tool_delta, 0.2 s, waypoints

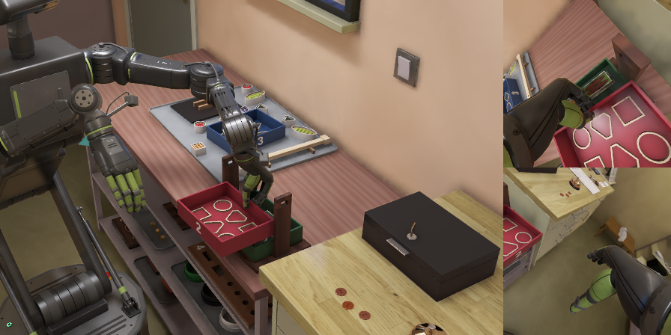R -276 834 1209, 0 100 0, 65 0 -76, 96, tips 15 -12 123, 21 106 124, 4 106 125, -13 107 122, -28 104 102. L 1 996 1394, -31 93 -19, -78 -36 -51, 2, tips 14 -36 124, 23 -53 125, 5 -53 125, -10 -43 56, -22 -42 51. Base. Camera 1108, 0 54 84, 100 0 0

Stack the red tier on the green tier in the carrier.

R500500500 L499488495500500500498t500485495i499506498m500508496r500500500l501501501 B500500500
